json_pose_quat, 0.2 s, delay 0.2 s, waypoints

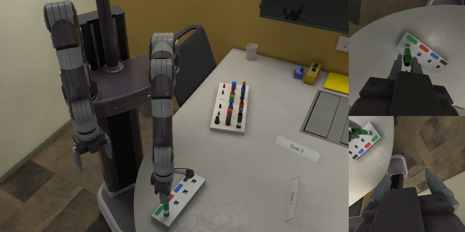R 342 -264 318, 0 0 -100, 0 -100 0, 94. L 494 -82 148, 0 0 -100, -72 69 0, 27. Base. Camera 1148 -443 1184, -64 40 -65, 54 84 -1
{"right": {"position": [0.342, -0.264, 0.318], "rotation": [0.000, 1.000, 0.000, -0.001], "gripper": 0.094}, "left": {"position": [0.494, -0.082, 0.148], "rotation": [0.002, -0.393, 0.920, 0.000], "gripper": 0.027}, "base": [0.000, 0.000, 0.000]}

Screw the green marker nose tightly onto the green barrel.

{"right": {"rotation": [0.001, 1.000, 0.000, 0.000]}, "left": {"position": [0.494, -0.082, 0.147], "rotation": [0.001, -0.758, 0.652, 0.002]}}
